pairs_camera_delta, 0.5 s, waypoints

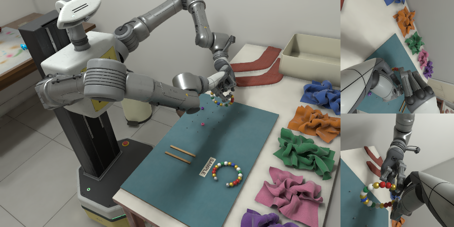R 245 -79 1077, 73 55 42, 50 -83 23, 9, tips 17 33 122, 18 68 124, 7 47 72, -11 43 63. L 205 -105 1085, -44 67 -60, -63 -70 -33, 1, tips 17 -39 134, 17 -63 135, 7 -49 68, -11 -47 60. Camera 786, -11 -75 -65

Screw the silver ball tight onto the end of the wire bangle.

R: position x=+0 y=+2 z=-1 rotation rx=-9.4 ry=-7.2 rz=-5.3 grip=-1 thumb thumb_x=+0 thumb_y=+0 thumb_z=+0 index index_x=+0 index_y=+0 index_z=+0 middle middle_x=+0 middle_y=+0 middle_z=+8 ring ring_x=+0 ring_y=+0 ring_z=+7 | L: position x=+0 y=+0 z=+0 grip=-1 thumb thumb_x=+8 thumb_y=-15 thumb_z=-5 index index_x=+3 index_y=+16 index_z=-6 middle middle_x=+0 middle_y=+0 middle_z=+0 ring ring_x=+0 ring_y=+0 ring_z=+0
